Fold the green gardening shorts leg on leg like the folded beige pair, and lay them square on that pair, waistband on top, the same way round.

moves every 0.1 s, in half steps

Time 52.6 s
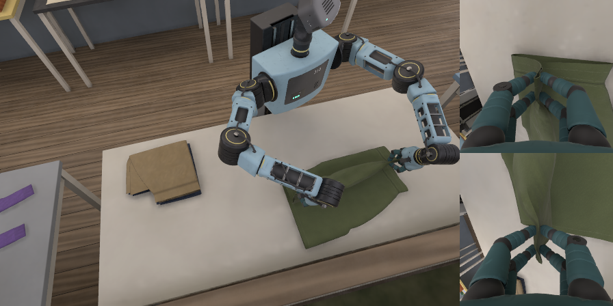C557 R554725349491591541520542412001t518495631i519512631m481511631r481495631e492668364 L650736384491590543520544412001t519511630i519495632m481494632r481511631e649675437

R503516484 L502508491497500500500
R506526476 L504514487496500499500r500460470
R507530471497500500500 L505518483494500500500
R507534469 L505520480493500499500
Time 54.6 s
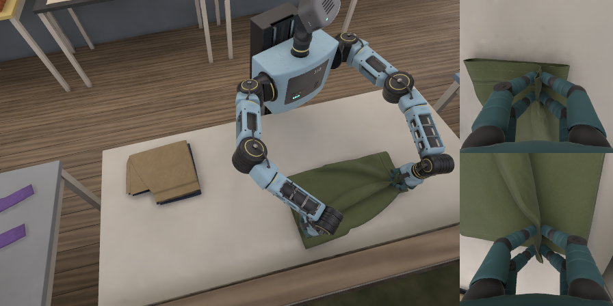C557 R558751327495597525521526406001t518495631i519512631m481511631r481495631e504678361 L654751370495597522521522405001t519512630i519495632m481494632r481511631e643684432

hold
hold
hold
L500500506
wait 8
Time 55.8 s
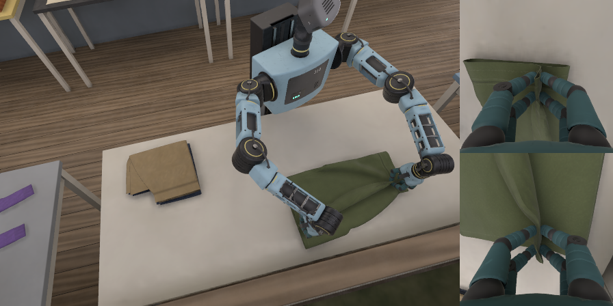C557 R558751327495597525521526406001t518495631i519512631m481511631r481495631e504678361 L654751370495597522521522405001t519512630i519495632m481494632r481511631e643684433

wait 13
R501500499
R501500496 L500500503
R502500491
R501500490 L500500500
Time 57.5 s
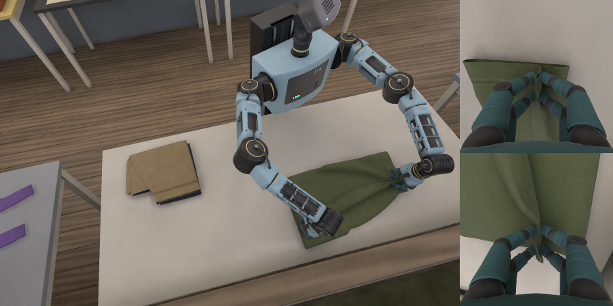C557 R558751325495597525521526406001t518495631i519512631m481511631r481495631e505678361 L654751370495597522521522405001t519512630i519495632m481494632r481511631e643684432

R501500490 L500500500
R501500493
hold
R500500500
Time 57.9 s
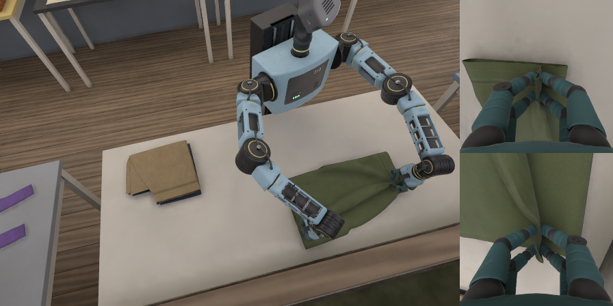C557 R558751324495597525521526406001t518495631i519512631m481511631r481495631e506679361 L654751369495597522521522405001t519512630i519495632m481494632r481511631e641685432

hold
hold
R500498500t500523485i500464475m500464475r500534473 L500500503t500477487i500534472m500534472r500464474
Rt500503496i500484491m500485491r500511491 L501500501t500495497i500512490m500512490r500485491
R500498497497500500500t500478501i500513500m500513500r500480500 L500498500499500499500t500516501i500481499m500482499r500514500
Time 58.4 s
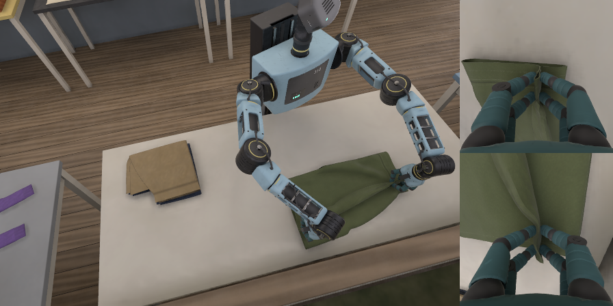C557 R559751324495597525521526406003t518493630i519511630m481511631r481494631e507679361 L654751369495597522521522405002t519511629i519493631m481493631r481510630e641685431

R501498496t500474501i500524500m500525500r500469500 L500498500496500499500t500525502i500470500m500471500r500526501
R503496494494500500500t501468500i500530501m500529500r500466500 L500496497t500528502i500466500m500467500r500530501
R503494494493500499500t501482499i500520500m500520500r500477499 L501496496493500499500t500515501i500478500m500477500r500521500
R502494491491500498500t500493499i500508500m500508500r500491499 L501496493491500498500t500504499i500491499m500491499r500508499
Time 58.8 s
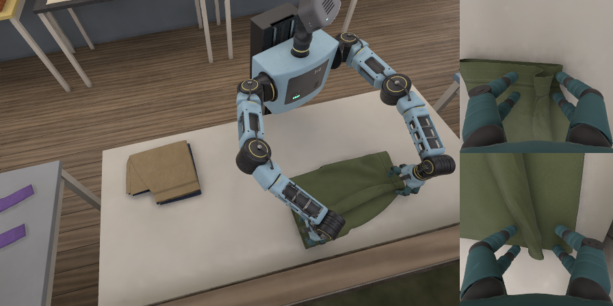C557 R559751322495597522521523405058t519462631i519537631m481536631r481463631e507679361 L655751367496598519522519404059t519538631i519463631m481463631r481537631e641685431

R502494489490500496500i500501500r500499500 L502494491489500498500t500499500i500499500m500499500r500501500
R504494487489500498500 L504494490489500498500
R505494486489500498500m500499500 L504492487489500498500
R503492484487500496500 L503492484487500496500i500501500r500499500
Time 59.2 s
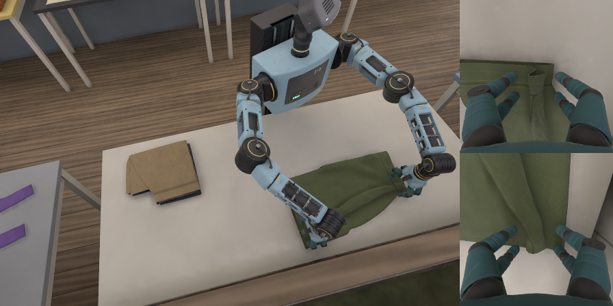C557 R560750319497599515521516404057t518463631i519537631m481537631r481463631e506678361 L655750364497599512522512403057t519537631i519463631m481463631r481537631e643683432

R503490481486500495500 L503490484486500498500
R503486481484500497500 L503488484484500497500
R505482483484500497500 L503484484486500498500
R505478486486500498500 L505478486489500498500
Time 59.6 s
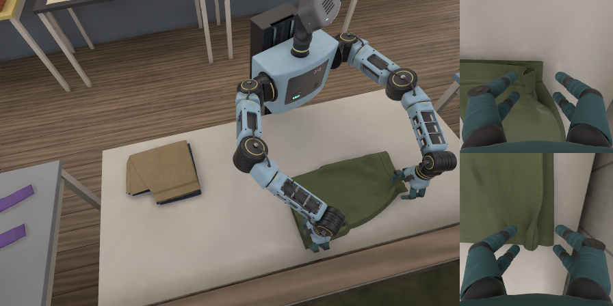C557 R560748315499600506522506403057t518463631i519537631m481536631r481463631e504677361 L656748360499600504522504402057t519537631i519464631m481464631r481536631e645681434

R504474487487500496500 L504474487490500499500
R502468491491500498500 L504468493
R503462494493500499500e503480503 L501462499496500499500
R501456496 L501456501
